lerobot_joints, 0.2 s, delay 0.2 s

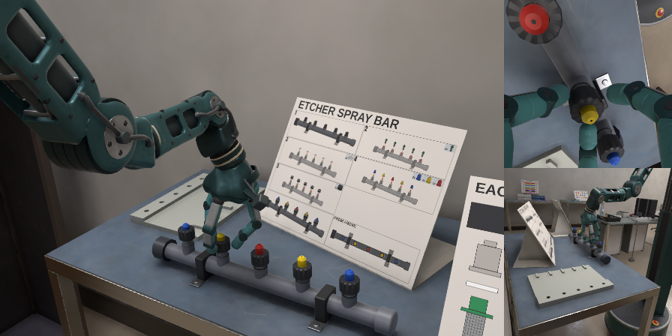R joints -35 27 61 -23 -76 -116, 452 249 92, -23 10 -97, -87 42 25, 41, tips 0 -29 152, 25 14 153, -25 14 153. Torso joints 834. Base. Camera 120 -509 556, 44 82 -37, 87 -49 -6
{"j1.pos": -35.2, "j2.pos": 26.7, "j3.pos": 60.9, "j4.pos": -23.3, "j5.pos": -76.0, "j6.pos": -116.0, "grip.pos": 28, "thumb_x.pos": 0.0, "thumb_y.pos": -28.7, "thumb_z.pos": 152.1, "index_x.pos": 25.1, "index_y.pos": 14.5, "index_z.pos": 152.5, "middle_x.pos": -25.0, "middle_y.pos": 14.4, "middle_z.pos": 152.8, "t1.pos": 833.9, "forward.pos": 0.0, "left.pos": 0.0, "turn_left.pos": 0.0}

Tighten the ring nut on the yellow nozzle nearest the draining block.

{"j1.pos": -34.3, "j2.pos": 24.9, "j3.pos": 63.7, "j4.pos": -6.0, "j5.pos": -63.4, "j6.pos": -167.1, "grip.pos": 28, "thumb_x.pos": 0.0, "thumb_y.pos": -28.3, "thumb_z.pos": 151.8, "index_x.pos": 25.0, "index_y.pos": 14.3, "index_z.pos": 152.6, "middle_x.pos": -24.7, "middle_y.pos": 13.9, "middle_z.pos": 152.8, "t1.pos": 833.9, "forward.pos": 0.0, "left.pos": 0.0, "turn_left.pos": 0.0}
